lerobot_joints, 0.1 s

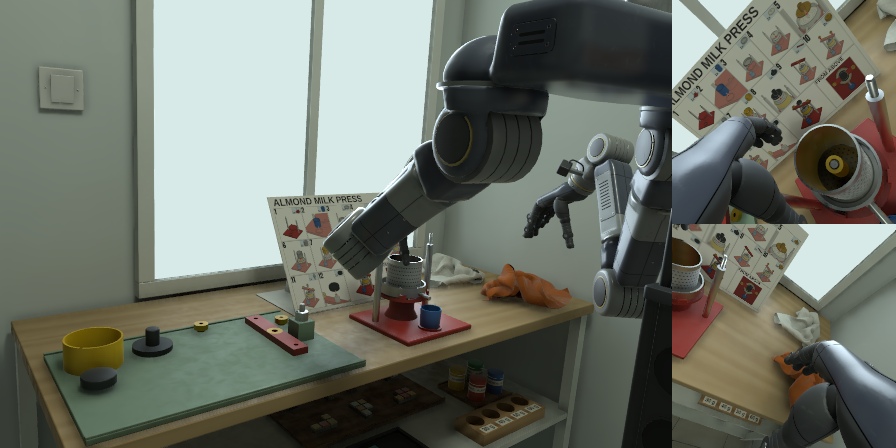R joints 36 27 -2 120 23 -113 -19, 416 -348 222, 0 0 -100, 100 0 0, 96, tips 15 -12 123, 21 106 124, 4 106 125, -13 107 122, -28 104 102. L joints 0 56 -54 75 15 -86 51, 585 -24 163, 0 1 -100, -100 0 0, 96, tips 15 19 120, 21 -111 121, 4 -112 122, -13 -112 118, -28 -110 98. Torso joints 573. Base. Camera -409 696 452, 85 -49 -18, -49 -87 6
{"right_j1.pos": 36.3, "right_j2.pos": 27.3, "right_j3.pos": -1.9, "right_j4.pos": 119.6, "right_j5.pos": 22.7, "right_j6.pos": -113.2, "right_j7.pos": -19.1, "right_grip.pos": 100, "right_thumb_x.pos": 14.9, "right_thumb_y.pos": -12.0, "right_thumb_z.pos": 123.1, "right_index_x.pos": 21.1, "right_index_y.pos": 105.6, "right_index_z.pos": 124.2, "right_middle_x.pos": 3.9, "right_middle_y.pos": 106.3, "right_middle_z.pos": 125.3, "right_ring_x.pos": -12.5, "right_ring_y.pos": 106.7, "right_ring_z.pos": 121.6, "right_little_x.pos": -28.2, "right_little_y.pos": 104.4, "right_little_z.pos": 102.2, "left_j1.pos": 0.4, "left_j2.pos": 55.5, "left_j3.pos": -54.4, "left_j4.pos": 74.7, "left_j5.pos": 14.6, "left_j6.pos": -86.1, "left_j7.pos": 51.4, "left_grip.pos": 100, "left_thumb_x.pos": 14.7, "left_thumb_y.pos": 18.6, "left_thumb_z.pos": 119.9, "left_index_x.pos": 21.5, "left_index_y.pos": -111.2, "left_index_z.pos": 120.8, "left_middle_x.pos": 3.7, "left_middle_y.pos": -112.1, "left_middle_z.pos": 121.9, "left_ring_x.pos": -12.5, "left_ring_y.pos": -112.4, "left_ring_z.pos": 118.1, "left_little_x.pos": -28.1, "left_little_y.pos": -110.3, "left_little_z.pos": 98.1, "t1.pos": 573.5, "forward.pos": 0.0, "left.pos": 0.0, "turn_left.pos": 0.0}

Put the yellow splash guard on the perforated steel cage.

{"right_j1.pos": 36.3, "right_j2.pos": 27.3, "right_j3.pos": -1.9, "right_j4.pos": 119.6, "right_j5.pos": 22.6, "right_j6.pos": -113.2, "right_j7.pos": -19.1, "right_grip.pos": 100, "right_thumb_x.pos": 14.9, "right_thumb_y.pos": -12.0, "right_thumb_z.pos": 123.1, "right_index_x.pos": 21.1, "right_index_y.pos": 105.6, "right_index_z.pos": 124.3, "right_middle_x.pos": 3.9, "right_middle_y.pos": 106.3, "right_middle_z.pos": 125.3, "right_ring_x.pos": -12.6, "right_ring_y.pos": 106.7, "right_ring_z.pos": 121.6, "right_little_x.pos": -28.2, "right_little_y.pos": 104.3, "right_little_z.pos": 102.2, "left_j1.pos": 8.2, "left_j2.pos": 51.7, "left_j3.pos": -54.2, "left_j4.pos": 80.7, "left_j5.pos": 13.7, "left_j6.pos": -86.9, "left_j7.pos": 47.9, "left_grip.pos": 100, "left_thumb_x.pos": 14.8, "left_thumb_y.pos": 18.7, "left_thumb_z.pos": 119.8, "left_index_x.pos": 21.4, "left_index_y.pos": -111.2, "left_index_z.pos": 121.1, "left_middle_x.pos": 3.8, "left_middle_y.pos": -112.3, "left_middle_z.pos": 121.7, "left_ring_x.pos": -12.5, "left_ring_y.pos": -112.5, "left_ring_z.pos": 117.8, "left_little_x.pos": -27.9, "left_little_y.pos": -109.6, "left_little_z.pos": 98.1, "t1.pos": 573.5, "forward.pos": -0.1, "left.pos": 0.1, "turn_left.pos": 0.0}
